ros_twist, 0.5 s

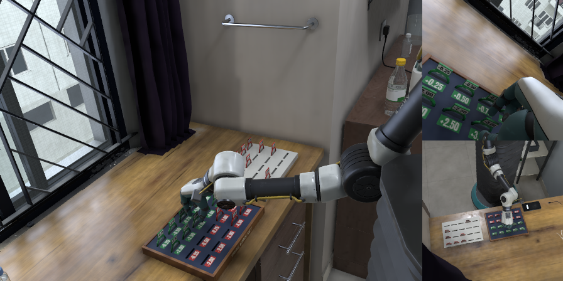R 553 -329 806, 7 -3 -100, 87 -48 7, 13, tips 15 27 124, 16 66 125, 6 44 71, -10 41 64, -22 41 57. Base. Camera 315 503 1531, 18 -85 -50, -98 -15 -9

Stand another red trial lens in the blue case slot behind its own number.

twist: {linear: {x: -0.054, y: -0.098, z: 0.083}, angular: {x: 0.00, y: 0.00, z: 0.00}}
gripper: {position: 0.012}
thumb: {thumb_x: 0.000, thumb_y: 0.000, thumb_z: 0.000}
index: {index_x: 0.000, index_y: 0.000, index_z: 0.000}
middle: {middle_x: 0.001, middle_y: -0.001, middle_z: 0.007}
ring: {ring_x: 0.000, ring_y: -0.002, ring_z: 0.001}
little: {little_x: 0.002, little_y: -0.004, little_z: 0.004}
cmd_vel: {linear: {x: 0.000, y: 0.000}, angular: {z: 0.000}}
